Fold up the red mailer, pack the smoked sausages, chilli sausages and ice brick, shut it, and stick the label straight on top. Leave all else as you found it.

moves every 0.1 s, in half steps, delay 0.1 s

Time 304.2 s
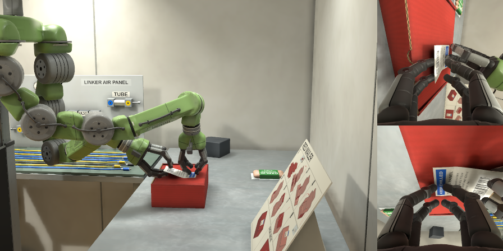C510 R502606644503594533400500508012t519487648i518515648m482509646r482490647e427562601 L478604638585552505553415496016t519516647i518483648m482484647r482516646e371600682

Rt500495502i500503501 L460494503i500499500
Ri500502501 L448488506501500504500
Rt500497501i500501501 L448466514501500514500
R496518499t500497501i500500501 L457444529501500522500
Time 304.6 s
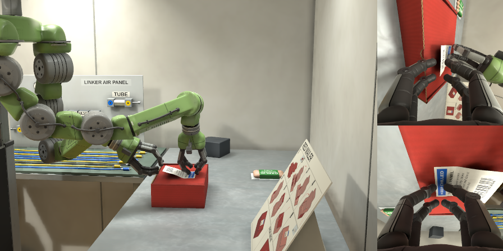C510 R502606644504594533400501508012t519486648i518515648m482509646r482490647e427562601 L469602639585553505553416496015t519516647i518485646m482484647r482516646e367599687

R498504499t500498501i500499501 L478448555500502525500
R491490498t500499501i500499501 L499460581499504523500
R464488502t500501500i500498500 L511468596498506519500
R438492507t500503499i500497499 L511472600496506517500
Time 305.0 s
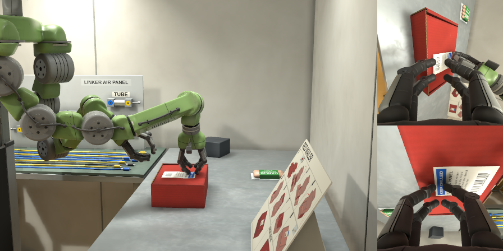C510 R501606644503594533400500508013t518485649i518514649m482509646r482490647e427562601 L464593650575566503566425495015t519516647i518484646m482484647r482516646e367596685

R448512504t500504498i500497498 L509472601496504517500
R477528499t500504498 L509472601498504519500
R496524499 L513476600498504519500
R498516499 L516478595498504517500
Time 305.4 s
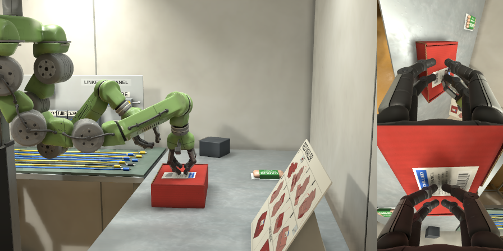C510 R493607644504594534400501508006t518489647i518510647m482509646r482490647e420568600 L466587672565576497576435494015t519516647i518484646m482484647r482516646e370592681

R498502499i500499500 L512486559
R492486500 L503494522501500504500
R462484503t501502500
R435490505502500500500t500501500
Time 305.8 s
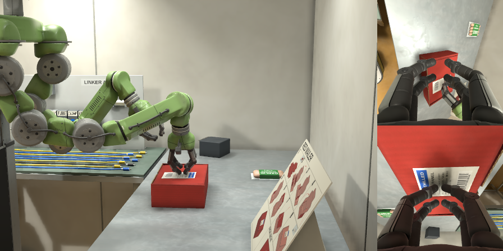C510 R492605645503594533400500508004t518490646i518510646m482509646r482490647e418569600 L468584685558581494581442494015t519516647i518484646m482484647r482516646e377588681

R447514502t500500501
R480530501t500499500
R498526500
L504502499
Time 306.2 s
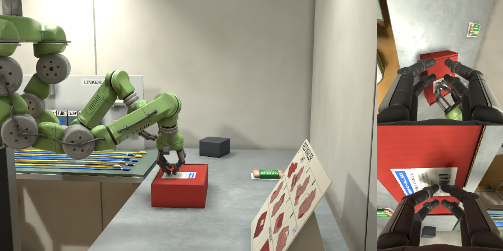C510 R483607645504594534400501508002t518492646i518510646m482510646r482490647e413573599 L467584685559581495581441493015t519516647i518484646m482484647r482516646e377588681

Rt500498501
Ri500500501
R498518499t500497502i500500501
hold
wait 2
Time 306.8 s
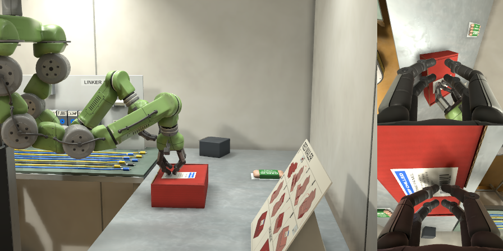C510 R483607645504594534400501508002t518492646i518510646m482510646r482490647e413573599 L467584685559581495581441493015t519516647i518484646m482484647r482516646e377588681

Rt500496503i500500502 L502502500
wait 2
Rt500495502i500501501 L502500500
Rt500495502
hold
R499496496t500489502i500507501m500505500r500495500e499490496 Lt500506500i500494500m500494500r500506500e500502500
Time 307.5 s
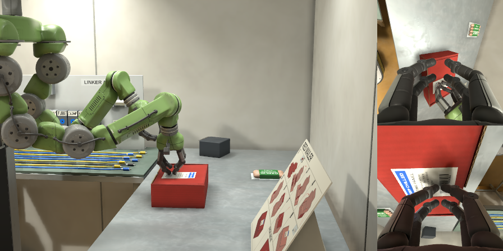C510 R483607645504594534400501508002t518491646i518509647m482510646r482490647e413573599 L468584685559581495581441493015t519516647i518484646m482484647r482516646e378588681

R498456490t500482502i500514501m500511500r500489500 Lt500511500i500489500m500488500r500511500
R495428470t500477500i500518500m500516500r500484500 Lt500516500i500484500m500484500r500516500
R486430442i500517499m500518500r500482499 Lt500517500i500482500m500482500r500518500
R480448423t500488498i500517499m500519500r500481499
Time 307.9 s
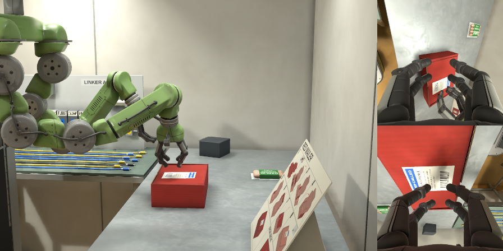C510 R483598641503594534400500508036t518471648i518523647m482521646r482479647e413568598 L469585685558581495581441493040t519529647i518472647m482472647r482527647e378588681

R480460414t500493499m500514500r500486500
R482468414500500502500i500508500
R484472413
R484470413
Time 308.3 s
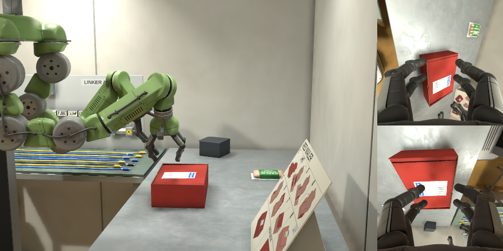C510 R479588620503594535400500509060t518462646i518537647m482537646r482463647e408563588 L468584685558581495581441493059t519538647i518462646m482462647r482538646e378588681

R482470414499498502500
R484476434
R490488467
hold
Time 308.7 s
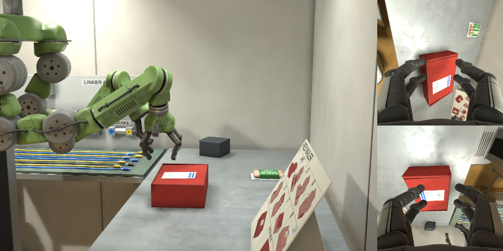C510 R477584607502594535400499508060t518462647i518538647m482537646r482463647e406557584 L468584685558581495581441493059t519538647i518462646m482462647r482538646e378588681

hold
hold
hold
hold
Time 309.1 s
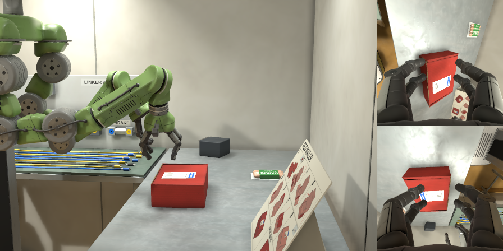C510 R477584607502594534400499508060t518462647i518538647m482537646r482463647e405557583 L468584685558581495581441493059t519538647i518462646m482462647r482538646e378588681

L494498499
hold
hold
hold
hold
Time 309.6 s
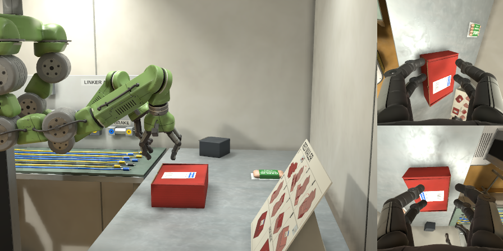C510 R477584607502594534400499508060t518462647i518538647m482537646r482463647e405557583 L468584685558581495581441493059t519538647i518462646m482462647r482538646e377588681

L498498499
hold
hold
hold
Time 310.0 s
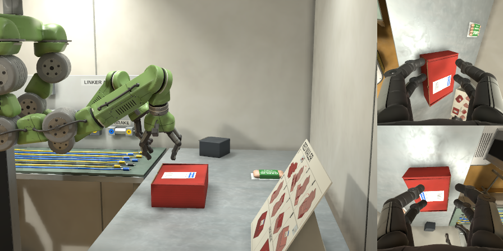C510 R477584607502594534400499508060t518462647i518538647m482537646r482463647e405557583 L468584685558581495581441493059t519538647i518462646m482462647r482538646e377588681

hold
hold
hold
hold
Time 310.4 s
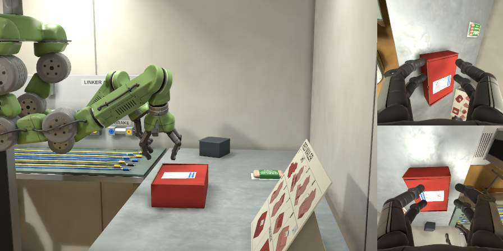C510 R477584607502594534400499508060t518462647i518538647m482537646r482463647e405557583 L468584685558581495581441493059t519538647i518462646m482462647r482538646e377588681

done
